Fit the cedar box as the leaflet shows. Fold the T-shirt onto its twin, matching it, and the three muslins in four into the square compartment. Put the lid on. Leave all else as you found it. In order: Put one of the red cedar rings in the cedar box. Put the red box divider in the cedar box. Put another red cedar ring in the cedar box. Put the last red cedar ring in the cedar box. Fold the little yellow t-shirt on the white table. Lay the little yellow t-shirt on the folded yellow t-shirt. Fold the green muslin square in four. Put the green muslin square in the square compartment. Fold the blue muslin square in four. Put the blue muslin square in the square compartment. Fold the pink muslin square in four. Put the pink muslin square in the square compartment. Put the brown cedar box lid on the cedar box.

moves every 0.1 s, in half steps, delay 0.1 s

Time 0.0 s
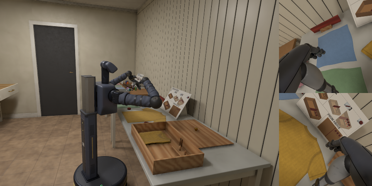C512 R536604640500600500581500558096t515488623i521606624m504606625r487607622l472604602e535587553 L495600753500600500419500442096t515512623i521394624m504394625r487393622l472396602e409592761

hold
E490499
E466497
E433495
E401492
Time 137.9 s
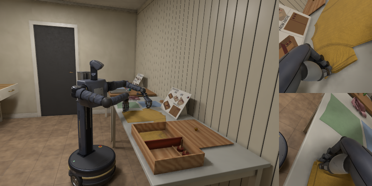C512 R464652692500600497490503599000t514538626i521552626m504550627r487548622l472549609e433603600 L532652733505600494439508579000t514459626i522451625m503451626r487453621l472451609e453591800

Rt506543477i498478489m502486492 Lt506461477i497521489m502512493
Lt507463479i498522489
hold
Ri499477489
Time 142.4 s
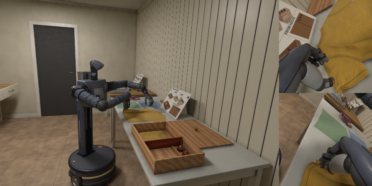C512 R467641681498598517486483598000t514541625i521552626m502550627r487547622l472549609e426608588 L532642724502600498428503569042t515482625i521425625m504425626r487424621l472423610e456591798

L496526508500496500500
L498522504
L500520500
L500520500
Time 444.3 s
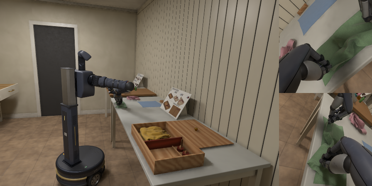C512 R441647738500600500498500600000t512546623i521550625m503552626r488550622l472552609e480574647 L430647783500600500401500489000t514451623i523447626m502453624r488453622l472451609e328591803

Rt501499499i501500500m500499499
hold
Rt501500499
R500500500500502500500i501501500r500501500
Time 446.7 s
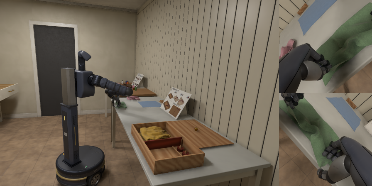C512 R435652735502600501584497555034t515522624i521572625m504572625r488571622l473574609e476592671 L430647783500600500401501489000t514451623i523447626m502453624r488453622l472451609e328591803

hold
Rm500500501
R498504499499500502500
hold
R500504500t500505500i500496500m500496501r500494500l500494500
R502504501
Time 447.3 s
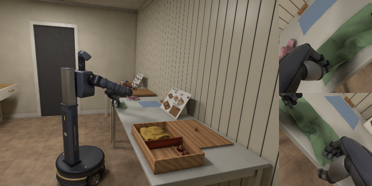C512 R435652736503600502585497553034t515522624i521572625m504571625r488571622l473574609e475594672 L430647783501600500401501489000t514451623i523447626m502453624r488453622l472451609e328591803

R504504502500500500500i500496500m500496500r500494500
R504504502t500504500i500496500m500495500r500494500l500495500
R504504502t500504500i500496500r500494500l500495500
R504504502500498500500t500504500i500496500m500496500r500494500
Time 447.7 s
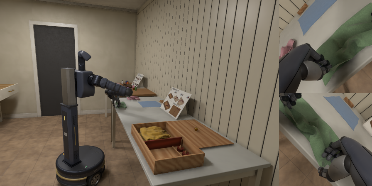C512 R436652736503600502585496552024t515527624i521567625m504567625r488564622l472567609e476594672 L430647783500600500401501489000t514451623i523447626m502453624r488453622l472451609e328591803

R506504502t500504500i500496500m500496500r500494500l500496500
R506504502501500498500t500504500i500496500r500494500l500496500
R506502502t500504500i500496500m500497501r500494499l500496500
R504502502501500498500t500504500i500496500m500497501r500494499l500496500
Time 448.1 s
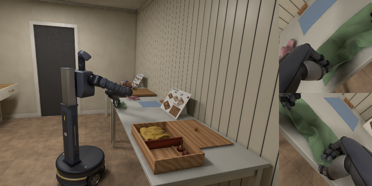C512 R437652737505600503585495553014t515532624i521561625m504561624r488556622l472562609e476594672 L430647783501600500401501489000t514451623i523447626m502453624r488453622l472451609e328591803

R506504502t500505500i500496500m500497501r500494500l500496500
R504504502501500498500t500506499i500496500m500496500l500496500
Rt500508499i500496500m500495500r500496500l500496500
R504506500t500508499i500496500m500495500l500496500
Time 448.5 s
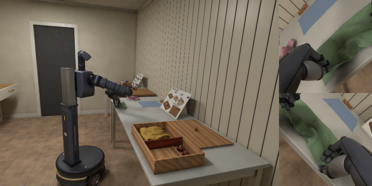C512 R438652737506600504585493552006t515535625i521556625m504557625r487549622l472556609e476594672 L430647783501600500401501489000t514451623i523447626m502453624r488453622l472451609e328591803

R503504499i500495500m500496500l500495500
Rt500505500i500495500m500496501l500495500
Rt500506500i500495499m500495500
Ri500494499m501500500
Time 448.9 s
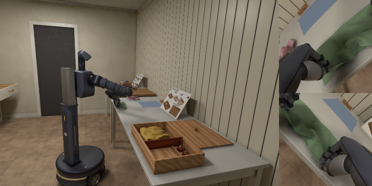C512 R438652737506600504585492552000t515538625i521552626m504553625r487547622l472551609e476594672 L430647783501600500401501489000t514451623i523447626m502453624r488453622l472451609e328591803

Rt502519493i499490496m501495497
Rt503532484i498482492m501491495
Rt505541477i497478489m501488494
hold
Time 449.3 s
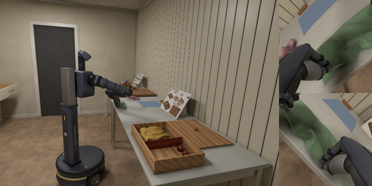C512 R438652737506600504585493552000t515540625i521550626m504552625r487547622l472549609e476594672 L430647783501600500401501489000t514451623i523447626m502453624r488453622l472451609e328591803

R501504498500498500500
R504500500499496502500
R507494499497494503500
R510488497496492505500
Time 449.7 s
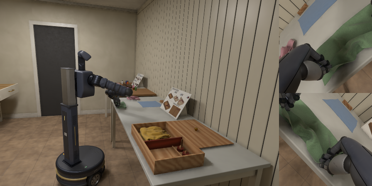C512 R438652737506600504584493553000t516541625i522551626m506553625r487547622l472549609e476593671 L430647783501600500401501489000t514451623i523447626m502453624r488453622l472451609e328591803

R512484498496492505500
R512482498498490506500
R509484499498490506500
R507488499497494503500
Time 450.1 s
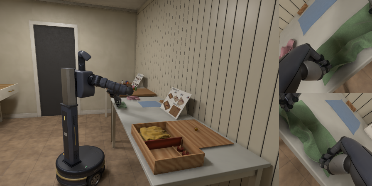C512 R440649737502600501581498559000t516542625i522551626m506553625r487547622l472549609e478589667 L430647783501600500401501489000t514451623i523447626m502453624r488453622l472451609e328591803

R504492500
R502498501499498502500e503488499
hold
L500500500
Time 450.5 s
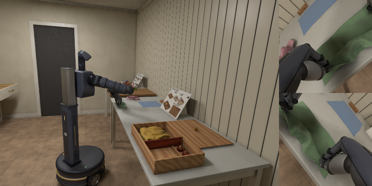C512 R442647737500600500579500562000t516542625i522551626m506553625r487547622l472549609e479586665 L430647783501600500401501489000t514451623i523447626m502453624r488453622l472451609e328591803

hold
hold
hold
R504494500500498500500 L505494504500502500500
R512488498500496500500 L510488508
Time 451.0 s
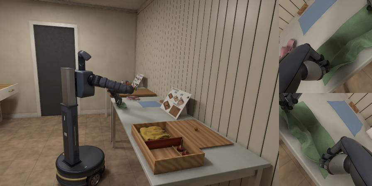C512 R442647737500600500578500562000t516542625i522551626m506553625r487547622l472549609e479585664 L430647783500600500401500490000t514451623i523447626m502453624r488453622l472451609e329591803

R520482498500492500500 L517482511500504500500
R528478496500490500500 L520478515
R529476497500488500500 L522476515500504500500
R528476496500488500500 L524476516500506500500
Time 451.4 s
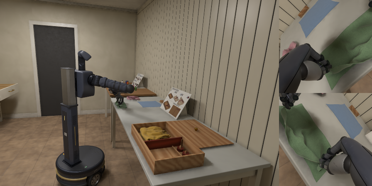C512 R447642736500600500574500568000t516542625i522551626m506553625r487547622l472549609e480581657 L434642786500600500400500493000t514451623i523447626m502453624r488453622l472451609e332588803

R529476499503490499500 L524476516
R530478499500490500500 L525478517500504500500
R534478501500490500500 L528480516500504500500
R536480502500492500500 L528480516500504500500
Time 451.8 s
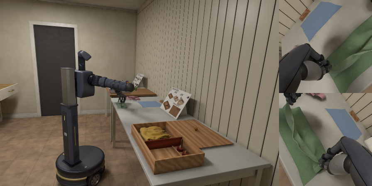C512 R453638736500600500569500573000t516542625i522551626m506553625r487547622l472549609e480577651 L439638789500600500400500496000t514451623i523447626m502453624r488453622l472451609e336586802

R536482502500492500500 L531482515500504500500e529482492
R536484506500494500500 L533484514500504500500
R536486506500496500500 L536484513
R538486507500496500500 L535484514501502498500
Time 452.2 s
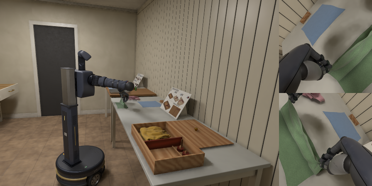C512 R461634737500600500565500576000t516542625i522551626m506553626r487547622l472549609e480574646 L447634793500600500400500499000t514451623i523447626m502453624r488453622l472451609e342583800

R538484507500494500500 L535486514501504498500
R537486509 L535486514
R538486507500496500500 L536486513500502500500
R538486507500496500500 L536488513500504500500
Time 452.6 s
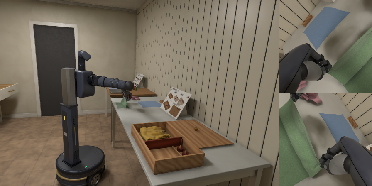C512 R471630739500600500562500579000t516542625i522551626m506553626r487547622l472549609e479571642 L456630796500600500400500501000t514451622i523447626m502453624r488453622l472451609e352581795

R538486507501496498500 L535486514
R536486508501494498500 L533486514502502501500
R528490505500496500500 L526488511
R521492502 L519492508501502498500e521484487
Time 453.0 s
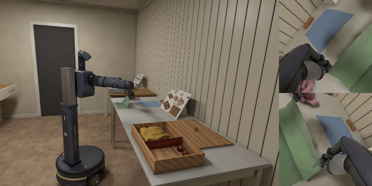C512 R479628740500600500559500581000t516542625i522551626m506553626r487547622l472549609e479570641 L463628799500600500400500503000t514451622i523447626m502453624r488453622l472451609e361579789

R511496500
L500498504
hold
hold
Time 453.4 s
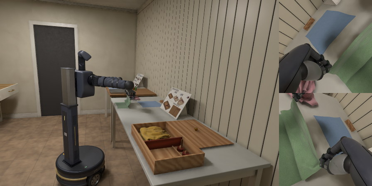C512 R480627741500600500559500581000t516542625i522551626m506553626r487547622l472549609e479570641 L464627799500600500400500504000t514451622i523447626m502453624r488453622l472451609e362577789

hold
hold
hold
hold
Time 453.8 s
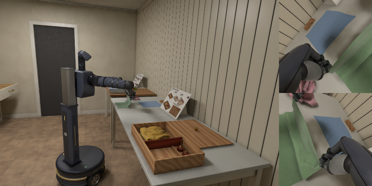C512 R480627741500600500559500581000t516542625i522551626m506553626r487547622l472549609e479570641 L464627799500600500400500504000t514451622i523447626m502453624r488453622l472451609e362577789

hold
hold
hold
hold
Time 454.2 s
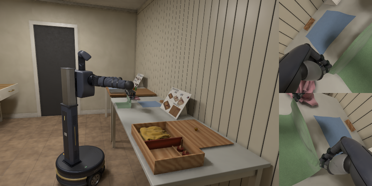C512 R480627741500600500559500581000t516542625i522551626m506553626r487547622l472549609e479570641 L464627799501600500400501504000t514451622i523447626m502453624r488453622l472451609e362577789

hold
hold
R491506496501500498500 L491506501501500498500
R481514492502500494500 L481512499502500494500
R471520490502500490500e500504496 L469518496504500491500
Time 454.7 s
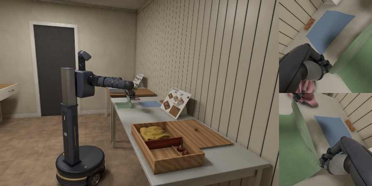C512 R479628741501600501559498581000t516542625i522551626m506553626r487547622l472549609e479570641 L463628799502600500400502504000t514451622i523447626m502453624r488453622l472451609e361577789

R466524488503502488500e500504500 L462522493505500489500
R462526487503502486500 L460528492503500486500
R462528487503502486500 L460528492503500486500
R462528487503502486500 L458528492503500486500
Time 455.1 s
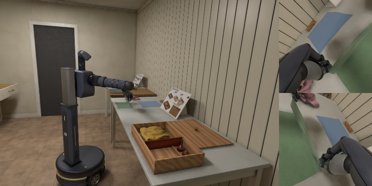C512 R471633738512599504559490580000t516542625i522551626m506553626r487547622l472549609e479573642 L455633797512599504401512504000t514451622i523447626m502453624r488453622l472451609e346583798

R460528486503502486500 L459526490503500486500
R460526486503500486500 L461526490503500486500
R462526487503500486500 L460528492503500486500
R462528487503502486500 L458528492503500486500
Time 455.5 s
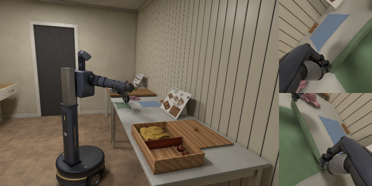C512 R464639736522597507558481579000t516542625i522551626m506553626r487547622l472549609e479578645 L448639795522597507403522504000t514451622i523447627m502453624r488453622l472451609e334589802

R462528487503502486500 L460526492503500486500
R462526487503502486500 L461526490503500488500
R464524487503502488500e499528530 L463526491503500488500
R468524489505502489500 L466522493503500488500
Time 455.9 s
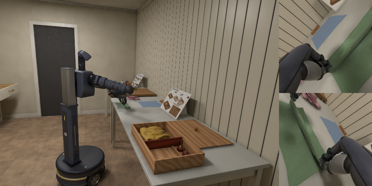C512 R456644734532594509557473578000t516542625i522551626m506553626r487547622l472549609e479585651 L440644792532594509405531505000t514451622i523447627m502453624r488453622l472451609e324597802

R471522491505500489500 L470522494503500488500
R474520489502500490500 L474518496502500490500
R478516491501500492500 L476518495503500493500
R481514492502500494500 L482514497503500493500
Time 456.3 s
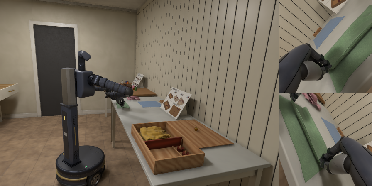C512 R452648733538592511555468577000t516542625i522551626m506553626r487547622l472549609e478589655 L436648791538592511408538506000t514450622i523447627m502453624r488453622l472451609e317602800

R487510495502500496500 L486508498
L491504501501500498500
R497502497
L497500501
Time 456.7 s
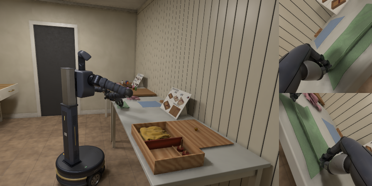C512 R450650732541591512554466577000t516542625i522551626m506553626r487547622l472549609e477593657 L434650791541591512409540506000t514450622i523447627m502453624r488453622l472451609e314606799

hold
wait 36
R495502496 L494500500
R492502494 L491502501
R487502495 L489504500
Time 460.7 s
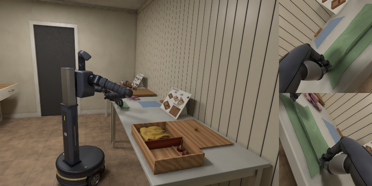C512 R449650732541591512554466577000t516543625i522551626m506553626r487547622l472549609e477593657 L433650790540591512409540506000t514450622i523447627m502453624r488453622l472451609e313606799

R487504495 L490502498
Lt505470482
hold
hold
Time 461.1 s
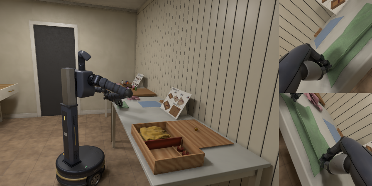C512 R448651731541591512554466577000t516543625i522551626m506553626r487547622l472549609e476594658 L432650790541591512409540506000t515450622i523447627m502453624r488453622l472451609e312606798

R497500497 L495500502i496523490
R495498496t503528485i498485493m499493496r500505501l499504501 L493498501t504480489i497517493m502503498r499496500l499495501
R493498495t501505496i499504500m498506499r500511501l498514502 L491498501t501506499i498499498m501486502r497480503l498486502
R491498496t499482500i497518500m498518500r500521501l500521501 L491498501t501526502i501482499m500475502r498471502l499475501
R491498496t498475501i494520499m499515500r500520499l502521499 L492498499t502532503i501477499m499474502r501481499l502476499
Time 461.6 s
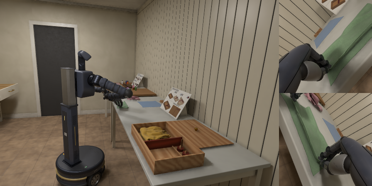C512 R447650731541591512554466577001t516543623i523558627m504560625r487558623l470562611e476595658 L431650790540591512409540506001t514457622i521442626m503440626r485435624l470437611e311606799

R491498496t499475501i497517498m500514500r500514499l502512498 L491498496t501531502i499480498m501484499
R490498498t499489500i499507499m500506500r500507499l501506499 L492496494t500514500i499491499m502493499r502495498
R492496499t500498500 L491498496t500507500i499498500l500498500
hold
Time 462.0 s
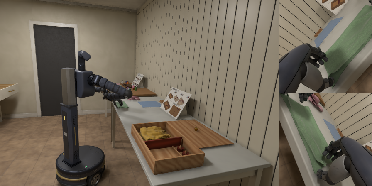C512 R445650730540591512554466577038t515520624i521573625m504573625r487572621l472575609e476596659 L429649790541591512409540506045t515482624i521423625m504424625r488424622l473422609e309606799

R498500499 Li500501500
Li500501500
hold
R500498500
R502492501498498504500 L500498500497500503500t501503501
R506484500496494509500 L500492500496498505500
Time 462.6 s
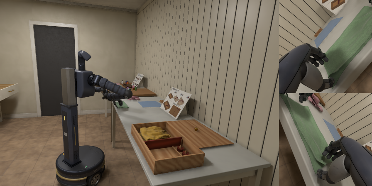C512 R445650730540591512554466577036t515521624i521573625m504573625r487573621l472575609e476596659 L429649790541591512409540506044t515483624i521424625m504423625r488423622l472421609e309606799

R511474500496490516500e514452467 L502486501494498508500
R511468500494488521500 L503480499494498510500t500499500
R513466501491484522500 L502480501495498513500
R514466502492480520500 L503480499493498512500t500497499e519464516
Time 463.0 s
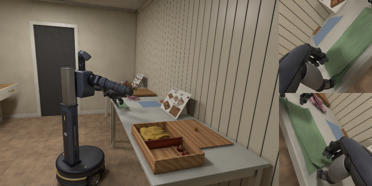C512 R446644730527596510551477583036t515521624i521573625m504573625r487573621l472575609e479583649 L429646789533594508406533503047t515485625i521424625m504423625r488423622l472421609e312600802

R518470503495476517500 L503478499493498512500
R521478506496472516500 L503480499492496514500
R522486509495470511500 L504482495492494514500
R521490511498468506500 L504484491493492512500
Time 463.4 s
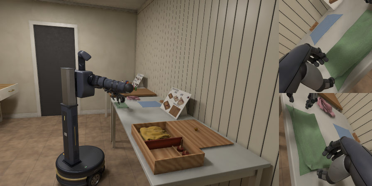C512 R450638731513599509537487592036t515521624i521573625m504573625r487573621l472575609e477574637 L429642789524597504403524499044t516482624i521424625m504423625r488423622l472421609e317594804

R521492511498468504500 L504486484495490511500
R522494509498468504500 L505490478496488509500
R522494509498468504500 L504496476497486507500
R523494512498468504500 L504500474498486506500
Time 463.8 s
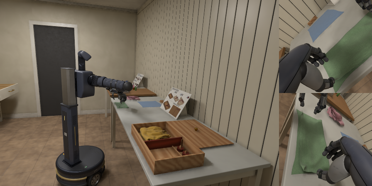C512 R455637734507599510513489599036t515521624i521573625m504573625r487573621l472575609e476571632 L430640785516599501402516490044t516482624i521424625m504423625r488423622l472421609e321594804

R521496511498468504500 L505502472498484504500
R521498511497466501500 L505502472499484502500
R521496513497466501500 L504500474499486502500
R518496514498468504500e508490518 L504500474498486504500
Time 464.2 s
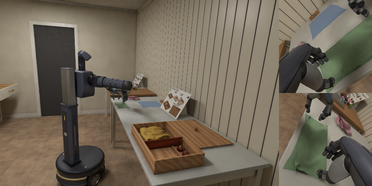C512 R460636736503599510488491599036t515521624i521573625m504573625r487573621l472575609e477569633 L431640779513599502403513478044t516482624i521424625m504423625r488423622l472421609e325597801

R515498515498468504500e509490525 L504502474498484504500
R515498517499466502500 L507502473500484504500
R514500519497466501500 L507500473500486504500
R512500518497468501500 L505500472499486502500
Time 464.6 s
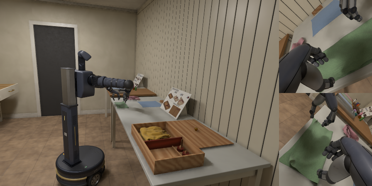C512 R463635740499600509465491593036t515521624i521573625m504573625r487573621l472575609e479568639 L432640773510600502406510467044t516482624i521424625m504423625r488423622l472421609e332599799

R509502521500468500500 L504502474499486502500
R506502522500466500500 L504502474498486504500
R505502524498466499500 L504502474498484504500
R504506528498468499500 L504500474498484504500
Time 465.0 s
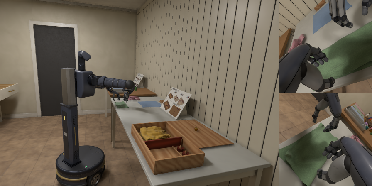C512 R465635745496600507442492581036t515521624i521573625m504573625r487573621l472575609e480570649 L433641767507600502410508456044t516482624i521424625m504423625r488423622l472421609e337602795

R503508529498468499500 L504502474498486504500
R501508530498468499500 L504502476500486504500
R498508532499468497500e501506561 L505506478501488503500
R498506532499468497500e498504562 L504510480499490502500
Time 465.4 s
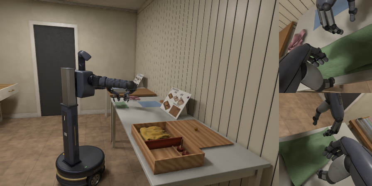C512 R465637751495600505424493565036t515521624i521573625m504573625r487573621l472575609e481573662 L434641762504600503416505446044t516482624i521424625m504423625r488423622l472421609e343603791

R498506532499468497500e496506563 L503512486499492502500
R497508533500468500500e492510566 L504514491499494502500
R499508534498466499500 L502516494
R498510532499468497500 L502516496
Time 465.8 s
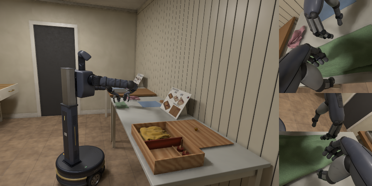C512 R465639757495600503412494547036t515521624i521573625m504573625r487573621l472575609e480574672 L434644759503600502419504442044t516482624i521424625m504423625r488423622l472421609e346605789

R496514531499468497500 L503514499e501500498
R497518529499470497500 L502512501e500498500
R495522522500478500500 L502512501
R495528513500488500500 L500514500
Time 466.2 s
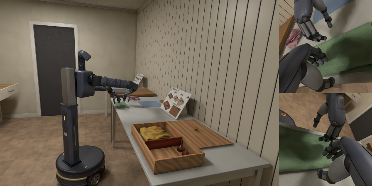C512 R465642764496600501403495523036t515521624i521573625m504573625r487573621l472575609e476576688 L435647759503600502419504442044t516482624i521424625m504423625r488423622l472421609e346605788

R495528507501494498500 L501514498
R496526500 L502512501
R494524500 L502512501
R493522501 L502512501
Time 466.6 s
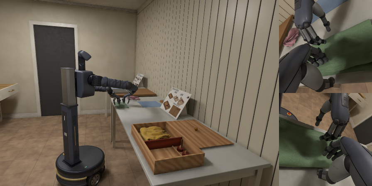C512 R463648766496600501402496517036t515521624i521573625m504573625r487573621l472575609e474581692 L435650759503600502419504442044t516482624i521424625m504423625r488423622l472421609e345607787

R496520500 L500510500
R498514499 L500506500
hold
hold
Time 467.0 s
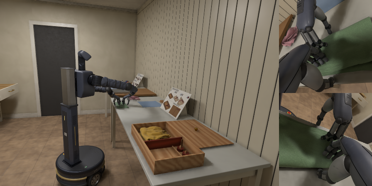C512 R463652766496600501402496517036t515521624i521573625m504573625r487573621l472575609e473582692 L436652759503600502419504442044t516482624i521424625m504423625r488423622l472421609e345608787

R497502501499500502500t500504500i500497500m500496500r500496500l500496500 L502502501501498498500t499497500i500504500m500504500r500504500l500504500
R496502500500500504500t500505500m500495500r500495500l500495500 L504502502t499496500i500505500r500505500l500505500
R493502501i500496500m500495500l500495500 L505502504501500498500i500505500m500505500r500505500l500505500
Rt500504500i500497500m500495500r500495500l500495500 L506502507t500496500i500505500m499504500r500505500l500505500
